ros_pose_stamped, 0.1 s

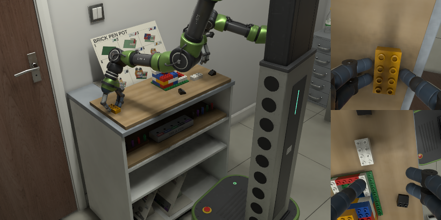R 395 -105 156, 0 0 -100, -97 26 0, 52, tips 0 -35 145, 12 34 146, -12 34 146. L 535 368 42, 0 -4 -100, 5 100 -4, 34, tips 0 26 145, 12 -26 146, -12 -25 146. Base. Camera -683 1331 930, 58 -63 -51, -75 -66 -3
right_pose: {position: {x: 0.3954, y: -0.1051, z: 0.1561}, orientation: {x: -0.609, y: 0.793, z: 0.001, w: 0.000}}
right_gripper: {position: 0.0522}
right_thumb: {thumb_x: 0.0000, thumb_y: -0.0352, thumb_z: 0.1453}
right_index: {index_x: 0.0115, index_y: 0.0343, index_z: 0.1460}
right_middle: {middle_x: -0.0115, middle_y: 0.0340, middle_z: 0.1460}
left_pose: {position: {x: 0.5345, y: 0.3675, z: 0.0425}, orientation: {x: -0.025, y: -1.000, z: 0.018, w: 0.001}}
left_gripper: {position: 0.0341}
left_thumb: {thumb_x: 0.0000, thumb_y: 0.0260, thumb_z: 0.1453}
left_index: {index_x: 0.0115, index_y: -0.0256, index_z: 0.1462}
left_middle: {middle_x: -0.0115, middle_y: -0.0248, middle_z: 0.1464}
base: {forward: 0.0000, left: 0.0000, turn_left: 0.000}

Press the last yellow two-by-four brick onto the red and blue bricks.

right_pose: {position: {x: 0.3953, y: -0.1052, z: 0.1561}, orientation: {x: -0.609, y: 0.793, z: 0.001, w: 0.001}}
right_gripper: {position: 0.0524}
right_thumb: {thumb_x: 0.0000, thumb_y: -0.0355, thumb_z: 0.1453}
right_index: {index_x: 0.0115, index_y: 0.0345, index_z: 0.1460}
right_middle: {middle_x: -0.0115, middle_y: 0.0343, middle_z: 0.1460}
left_pose: {position: {x: 0.5344, y: 0.3671, z: 0.0420}, orientation: {x: -0.025, y: -1.000, z: 0.018, w: 0.000}}
left_gripper: {position: 0.0257}
left_thumb: {thumb_x: 0.0000, thumb_y: 0.0210, thumb_z: 0.1453}
left_index: {index_x: 0.0115, index_y: -0.0216, index_z: 0.1462}
left_middle: {middle_x: -0.0115, middle_y: -0.0198, middle_z: 0.1464}
